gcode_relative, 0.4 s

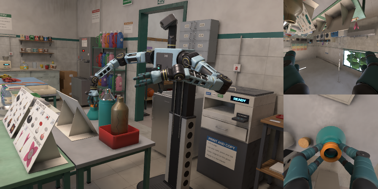R 470 -492 120, 0 0 -100, 38 -93 0, 36, tips 19 -26 131, 19 26 131, -19 27 131, -19 -26 131. L 523 301 439, 75 -62 -25, 63 77 -1, 112, tips 18 86 119, 19 -87 118, -19 -87 119, -19 86 119. Base. Camera 1124 1301 590, -53 -83 -19, -85 53 5

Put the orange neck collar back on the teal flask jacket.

T1 G91 G1 X0.3 Y0.2 Z15.1 A0.0 B0.0 C0.0 S20.9
